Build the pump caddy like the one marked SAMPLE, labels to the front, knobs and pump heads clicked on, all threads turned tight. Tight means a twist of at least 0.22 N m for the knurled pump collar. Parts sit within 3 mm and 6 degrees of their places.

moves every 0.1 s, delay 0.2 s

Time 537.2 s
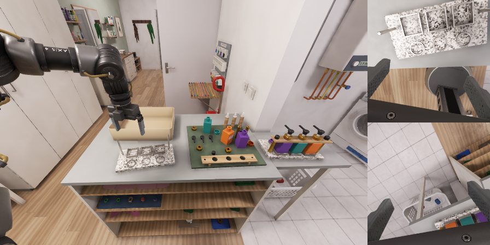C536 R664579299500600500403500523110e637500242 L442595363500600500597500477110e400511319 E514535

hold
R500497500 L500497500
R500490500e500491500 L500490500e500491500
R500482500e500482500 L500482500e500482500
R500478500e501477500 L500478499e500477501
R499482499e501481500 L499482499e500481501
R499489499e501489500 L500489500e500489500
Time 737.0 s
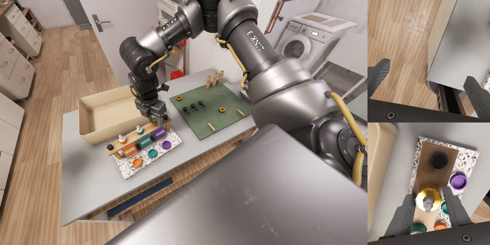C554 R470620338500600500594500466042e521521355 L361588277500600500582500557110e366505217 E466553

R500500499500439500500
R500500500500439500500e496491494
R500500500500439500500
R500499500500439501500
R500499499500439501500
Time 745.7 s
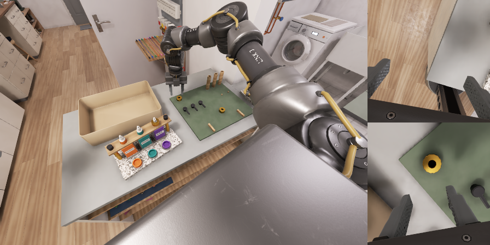C554 R492633401500600499599500513051e536539363 L361589277500600500582500557110e366505217 E466553

R501512505e496514500
hold
hold
hold
hold
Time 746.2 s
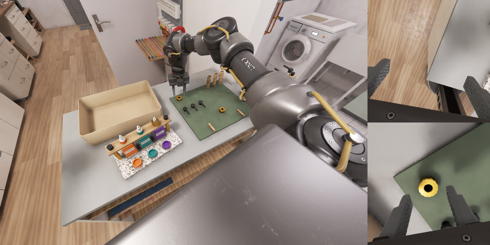C554 R494639408500600500598500522051e532547363 L361588277500600500582500557110e366505217 E466553

R499506499500499500500
R499514499
R500521499499498500500
R500522500
R499519500
R500514500
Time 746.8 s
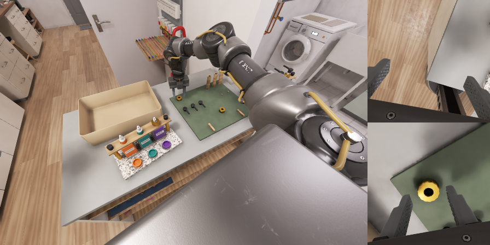C554 R494644407500600500597500524051e531550363 L361588277500600500582500557110e366505217 E466553

R500507500
hold
hold
R500500500500500500475
hold
hold
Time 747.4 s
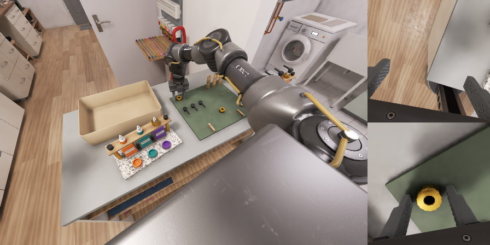C554 R493649407500600500597500524051e529555363 L361588277500600500582500557110e366505217 E466553

hold
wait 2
R500498499
R500491498500500500490
R498481495500499500500
R493472485500494500500
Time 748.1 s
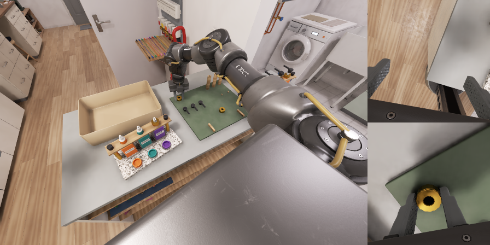C554 R493649407500600499597500524034e529555363 L361588277500600500582500557110e366505217 E466553

R486466472500488500500
R482463463500484500500
R481463460500483500500
R481466460499483500500
R481469460499484500500
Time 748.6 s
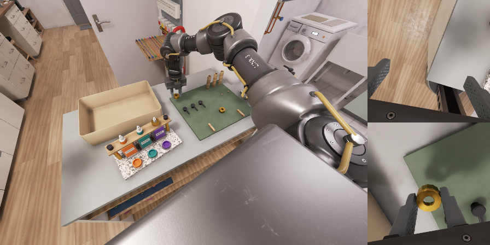C554 R489636398500600500593500537034e535543364 L361588277500600500582500557110e366505217 E466553

R480472459499483500500e494474494
R479474456500481500500
R478476454500481500500
R478477454499481500500
R479480456499482500500
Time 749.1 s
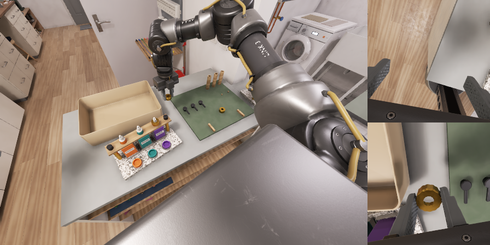C554 R479621378500600500579500562034e535530361 L361588277500600500582500557110e366505216 E466553

R480483458499481500500
R478484456500481500500
R478485454500480499500
R478486455500481500500
R479488457499482500500
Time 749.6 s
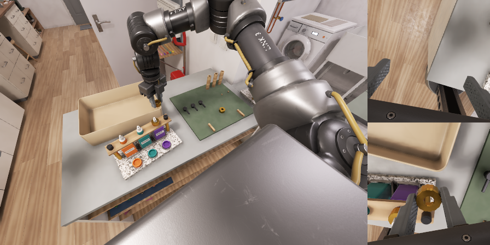C554 R469612357500600500555500583034e528523358 L361588277500600500582500557110e366505217 E466553

R479489457499482500500
R479489457499481500500e472487483
R481492461500483500500
R485496468500486500500
R491506480
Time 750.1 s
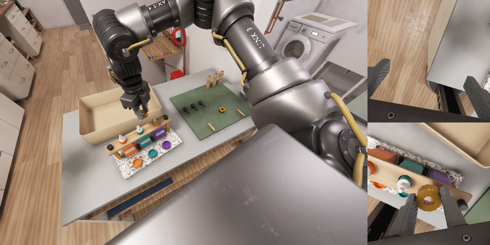C554 R459606335500600500526500597034e515517351 L361589277500600500582500557110e366505217 E466553

R496512491
R499512499
hold
hold
hold
